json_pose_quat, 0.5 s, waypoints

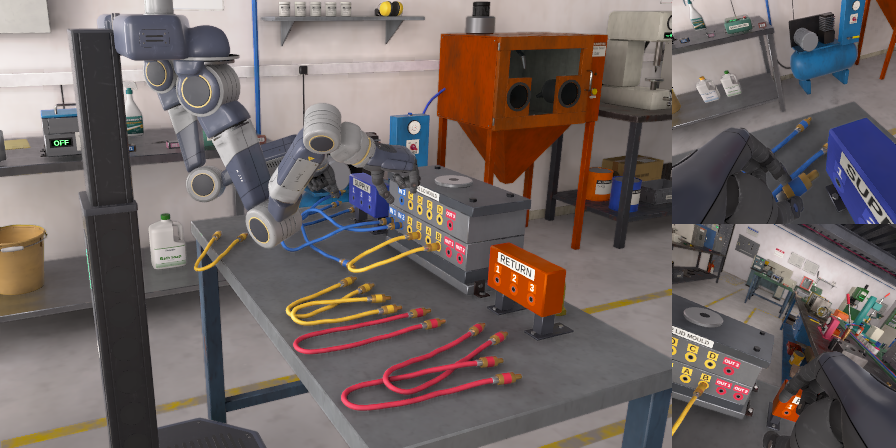R 397 -448 1106, 37 20 -91, 92 -16 35, 20, tips 15 23 124, 16 71 126, 6 44 74, -10 40 66, -21 39 59. L 511 142 947, 47 1 -88, 2 -100 0, 5, tips 18 -33 124, 16 -60 125, 7 -45 63, -10 -41 57, -22 -42 51. Base. Camera -231 -1541 1445, 39 87 -31, 91 -41 0
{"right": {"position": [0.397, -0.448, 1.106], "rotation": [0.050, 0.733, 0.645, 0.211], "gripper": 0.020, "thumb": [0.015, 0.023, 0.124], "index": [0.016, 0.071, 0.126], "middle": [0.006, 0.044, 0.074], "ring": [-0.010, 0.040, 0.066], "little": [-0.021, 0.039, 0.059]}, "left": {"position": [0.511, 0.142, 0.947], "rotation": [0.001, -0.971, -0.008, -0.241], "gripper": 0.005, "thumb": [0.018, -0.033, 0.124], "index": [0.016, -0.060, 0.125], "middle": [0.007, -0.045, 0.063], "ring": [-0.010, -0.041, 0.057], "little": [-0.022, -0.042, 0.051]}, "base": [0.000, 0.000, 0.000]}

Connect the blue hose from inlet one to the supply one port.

{"right": {"position": [0.397, -0.449, 1.106], "rotation": [0.046, 0.738, 0.639, 0.211], "gripper": 0.019, "thumb": [0.015, 0.024, 0.124], "index": [0.016, 0.072, 0.125]}, "left": {"position": [0.525, 0.142, 0.928], "rotation": [0.002, -0.970, -0.008, -0.242], "gripper": 0.000, "thumb": [0.018, -0.046, 0.120], "index": [0.018, -0.047, 0.121], "middle": [0.007, -0.044, 0.063], "ring": [-0.010, -0.042, 0.056]}}
